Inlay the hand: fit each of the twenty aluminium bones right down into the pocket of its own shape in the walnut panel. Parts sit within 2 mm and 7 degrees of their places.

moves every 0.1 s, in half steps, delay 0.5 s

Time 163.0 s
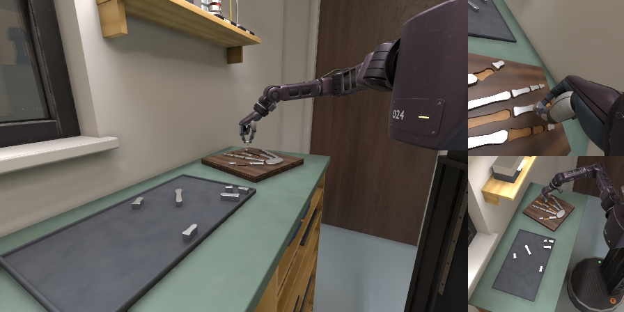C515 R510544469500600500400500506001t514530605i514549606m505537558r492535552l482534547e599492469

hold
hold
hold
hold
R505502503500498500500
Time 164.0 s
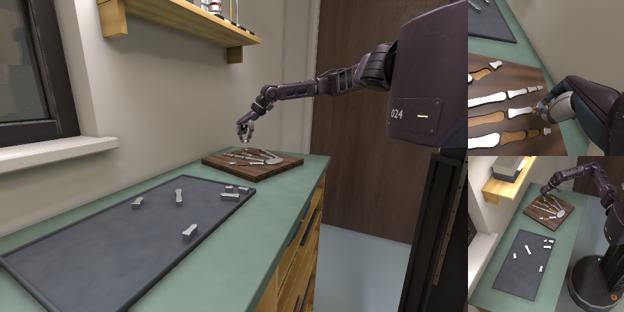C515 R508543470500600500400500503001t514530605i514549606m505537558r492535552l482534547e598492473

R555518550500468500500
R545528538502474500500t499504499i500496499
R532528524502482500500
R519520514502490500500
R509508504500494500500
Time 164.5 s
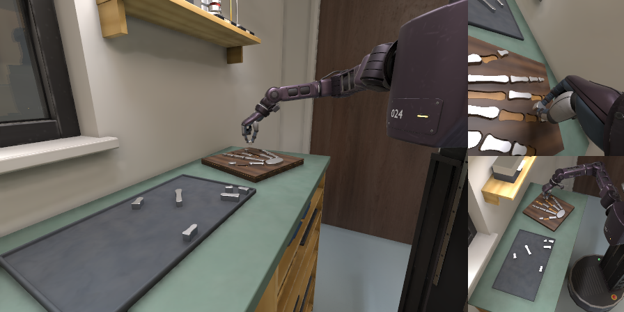C515 R515545478500600500401500489001t514530605i514549606m505537558r492535552l482534547e603493472

R504504501
hold
hold
hold
hold
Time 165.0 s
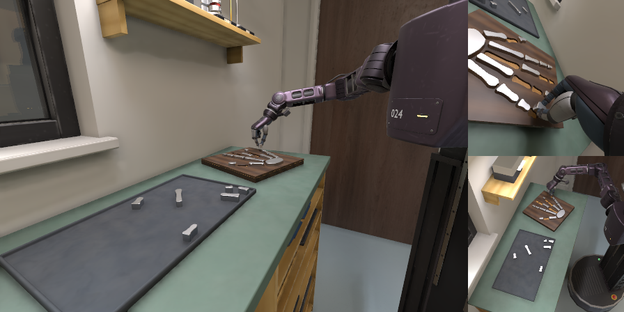C515 R525551487500600500405500470001t512530605i513549606m505537558r492535552l482534547e607496471

hold
R500508498498506502500e504512497
R502518500499510506500
R502520500499508506500
R502516500
R498510498
R497506496t502504499
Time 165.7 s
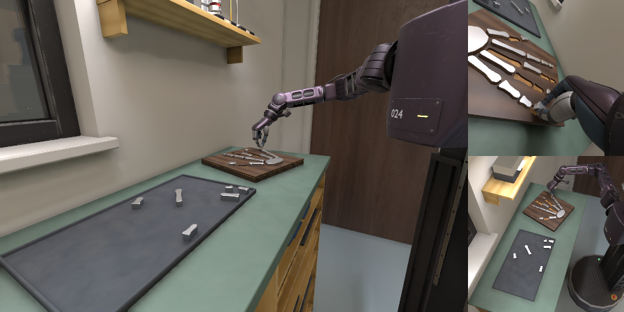C515 R526552488500600500405500469001t512530605i513549606m505537558r492535552l482534547e607496471

hold
R500500498
hold
hold
hold
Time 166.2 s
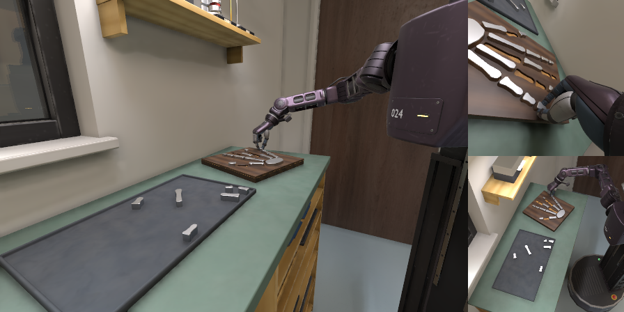C515 R526556488497600499404496474000t512530605i513549606m505537558r492535552l482534547e608498471

R500500498t500502499i500498499
Rt499500500i500500501
Rt500498500i500502500
Rt500495500i500504500
R500498498t500489500i499510499m500500501r500500501l500500501
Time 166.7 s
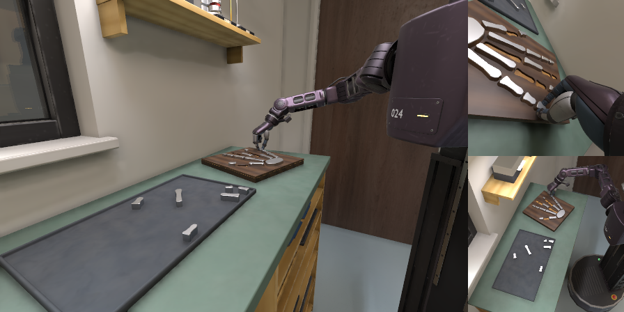C515 R526556488496600499404496474001t514530605i513549606m505537558r492535552l482534547e608498471

R500496498t499486500i499512499m500500502r500500502
R500486498t499490500i499508500m500499503r500499503
R499476496t500496500i500503500l500500501
R494468489t500501500m500500502
R483464477r500500501
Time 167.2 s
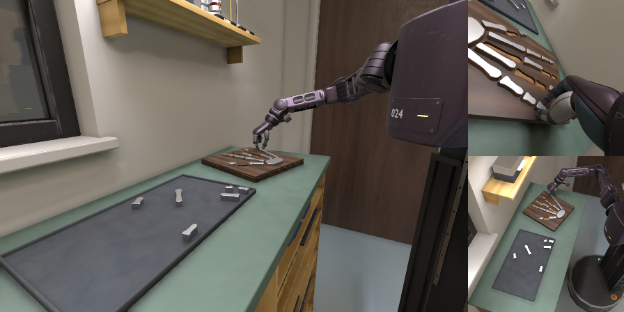C515 R526556488496600499404496474004t513527604i513551606m505537558r492535552l482534547e608498471

R465466458500502500500m500501501l501499502
R448474439500504498500r500500501
R429486417500506498500m500500501l501500501
R416494403500508500500l501500500
R410500394500508500500
